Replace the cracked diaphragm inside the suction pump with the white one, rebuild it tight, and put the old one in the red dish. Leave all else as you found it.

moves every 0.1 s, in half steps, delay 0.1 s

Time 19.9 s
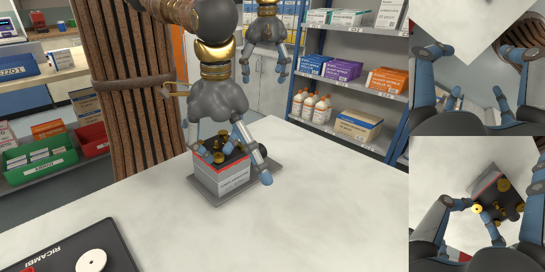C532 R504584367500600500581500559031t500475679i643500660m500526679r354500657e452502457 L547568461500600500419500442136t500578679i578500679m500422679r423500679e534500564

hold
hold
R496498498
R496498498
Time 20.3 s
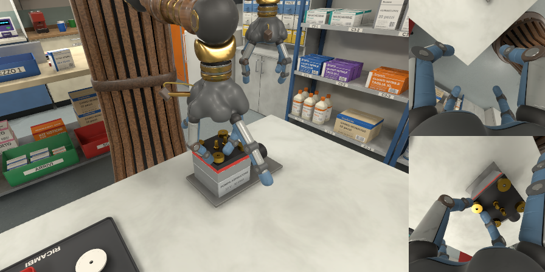C532 R504584366500600500581500559031t500475679i643500660m500526679r354500657e452502456 L547569460500600500419500442136t500578679i578500679m500422679r423500679e534500564

R497498500
hold
hold
R502498476e510482472
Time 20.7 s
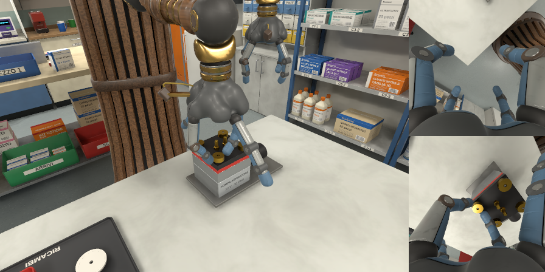C532 R504584366500600500581500559031t500475679i643500660m500526679r354500657e452501456 L547568461500600500419500442136t500578679i578500679m500422679r423500679e534500564

R499498460
R470498497
R446498550
R476498568m504498499
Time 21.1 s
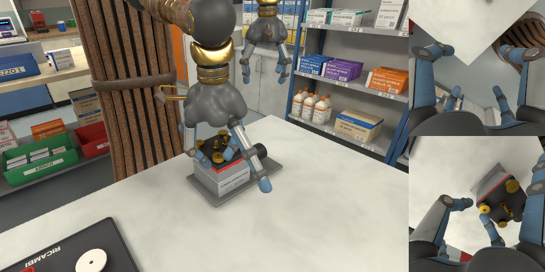C532 R501584363500600500581500559035t500475679i643500660m491530680r354500657e453500453 L547569460500600500419500442136t500578679i578500679m500422679r423500679e534500564

R522502553m508491497e506496527
R561500498m504494498e531462463
R567500449m502498500e535448414
R527498435m501500500
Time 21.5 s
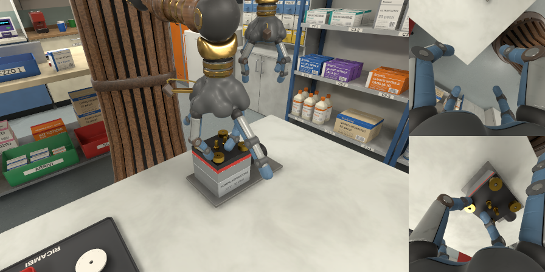C532 R506584369499600500581501558037t500468681i643500660m500525679r354500657e453501459 L547568461501600500419500442136t500578679i578500679m500422679r423500679e534500564

R478498458t500508497
R436498510t500502499
R431494561e474544584
R469496567t500499500
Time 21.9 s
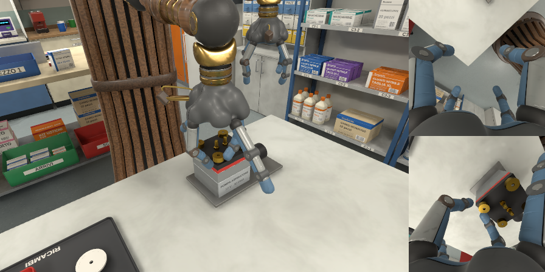C532 R501584366501600500581499559036t500476679i643500660m493531681r354500657e451503459 L547569460500600500419500441136t500578679i578500679m500422679r423500679e534500564

R514500542m505494498
R553500487m502497499
R563502442m501499500
R527500437
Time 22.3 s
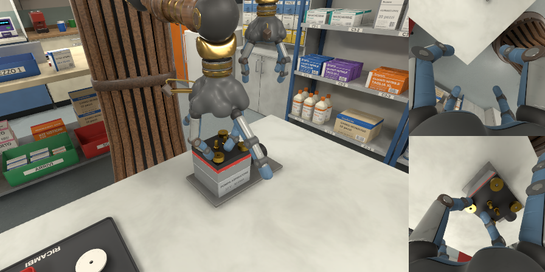C532 R506583368499600499581501558035t500471680i643500660m500525679r354500657e452502459 L547568461500600500419500442136t500578679i578500679m500422679r423500679e534500564

R479500465t500504499e501494477
R437496517e485526543
R432494562e475544582
R469496564
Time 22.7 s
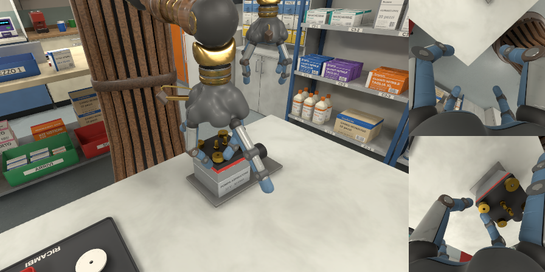C532 R500583366501600500581499559036t500475679i643500660m497531681r354500657e451503459 L547569460500600500419500442136t500578679i578500679m500422679r423500679e533500564

R513500537m504494497
R536502497m501498499
R530506470
R508504471
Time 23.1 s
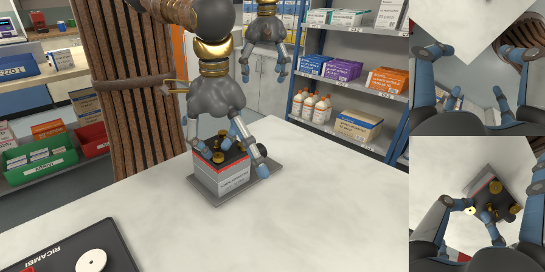C532 R504584368499600500581501559031t500474679i643500660m501525679r354500657e452501458 L547569461500600500419500442136t500578679i578500679m500422679r423500679e534500564

R492502486
hold
R493496504
hold
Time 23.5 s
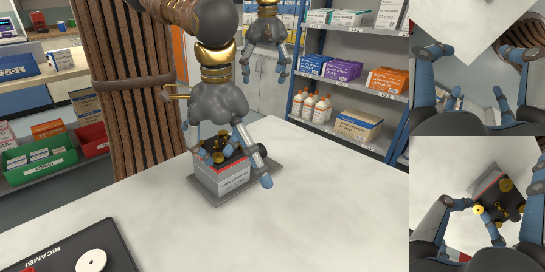C532 R504584366500600500581500559030t500475679i643500660m501525679r354500657e452502456 L547568461500600500419500442136t500578679i578500679m500422679r423500679e534500564

hold
Rt500503500i503500497m499497500
Rt500505500m499495500
Rt500505500
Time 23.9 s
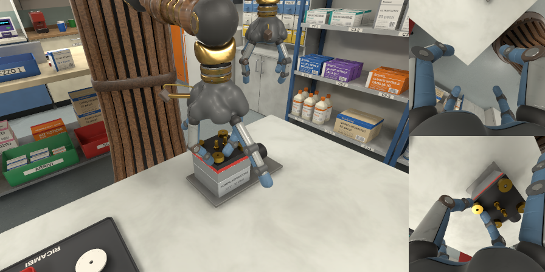C532 R504585366500600500581500559026t500478679i642500661m500523679r354500657e452502456 L547569460500600500419500442136t500578679i578500679m500422679r423500679e534500564

Rt500506500m500499500
Rt500502499m500497499
Rt500505497i502500498m501491496r503500503
Rt500508495i498500502m501485492r507500506
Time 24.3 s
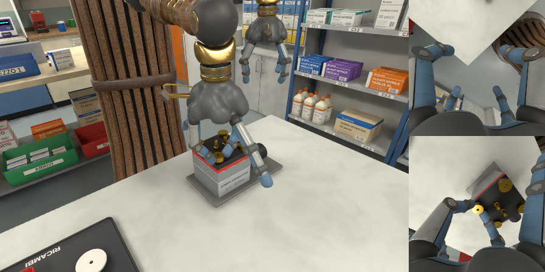C532 R504585366500600500581500559022t500480679i642500661m499523680r354500657e452502456 L547568461500600500419500442136t500578679i578500679m500422679r423500679e534500564

Rt500509494i494500505m501484491r508500506
R497498503500498500500t500510495i492500506m501484492r508500506
R497496503500484500500i492500506r508500506
R496496501500470500500i494500504r508500505e499500496
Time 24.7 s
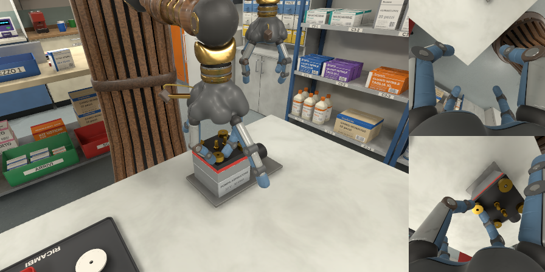C532 R504585366500600500578500563020t500481679i634500668m499520679r364500666e452502456 L547568461500600500419500442136t500578679i578500679m500422679r423500679e534500564

R496494501500464500500i495500504r508500505
R499494501500466500500t500509495i495500503r508500505
R499494501500480500500i495500503r508500505
R497492503r509500505
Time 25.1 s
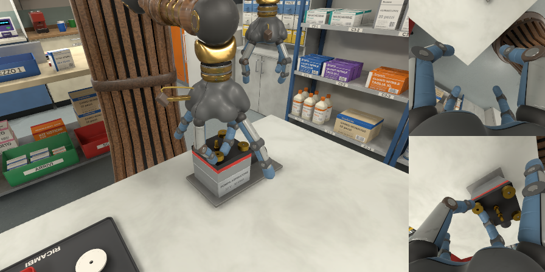C532 R504584366499600500562500579020t500481679i627500672m499521679r374500672e451503455 L547568461500600500419500442136t500578679i578500679m500422679r423500679e534500564

R497490503i496500502r509500504
R497488503r507500504
R497480500i496500502
R497472500i496500502
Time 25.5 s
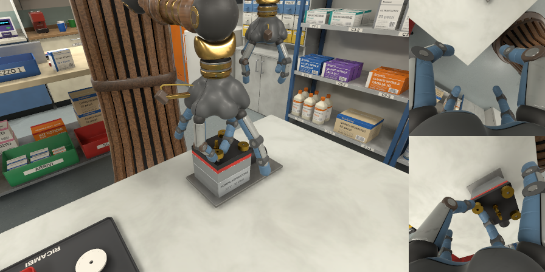C532 R503581366500600500562500579020t500481679i623500674m500521679r383500677e451503456 L547568461500600500419500442136t500578679i578500679m500422679r423500679e534500564

R499468501
R494468500e511488503
R478474488500506500500i497500501e509490498
R459486473500512500500e499498487
